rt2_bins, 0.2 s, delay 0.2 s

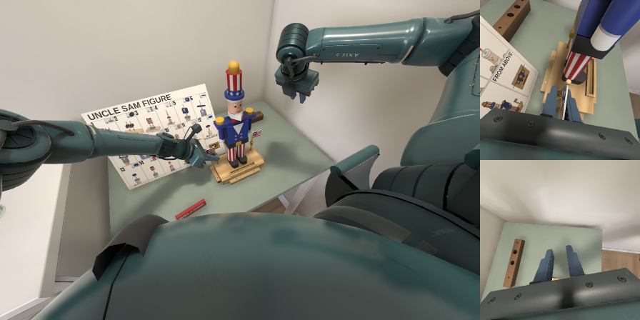R 441 -449 283, 18 -54 -82, -95 -32 0, 25. L 503 -145 78, 2 -71 -70, -100 -2 0, 13. Base. Head -29 52. Camera 95 -36 575, 54 -30 -78, -48 -88 0

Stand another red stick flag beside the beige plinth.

0 128 128 128 128 128 128 198 128 128 128 129 127 127 198 128 128 128 128 128
